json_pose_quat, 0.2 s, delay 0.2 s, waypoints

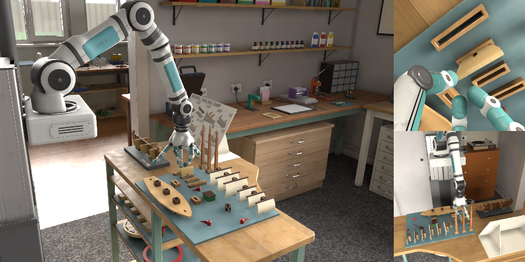R 547 97 86, -1 0 -100, 11 -99 0, 18, tips 0 -17 147, 113 -36 129, 10 14 147, -10 14 146, -111 -36 131. Base. Camera -27 -1207 703, 42 85 -31, 90 -44 2
{"arm": {"position": [0.547, 0.097, 0.086], "rotation": [0.002, 0.998, 0.057, -0.007], "gripper": 0.018, "thumb": [0.000, -0.017, 0.147], "index": [0.113, -0.036, 0.129], "middle": [0.010, 0.014, 0.147], "ring": [-0.010, 0.014, 0.146], "little": [-0.111, -0.036, 0.131]}, "base": [0.000, 0.000, 0.000]}

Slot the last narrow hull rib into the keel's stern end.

{"arm": {"position": [0.554, 0.098, 0.080], "rotation": [0.000, 0.999, 0.040, -0.002], "gripper": 0.019, "index": [0.112, -0.036, 0.130], "little": [-0.113, -0.037, 0.130]}}
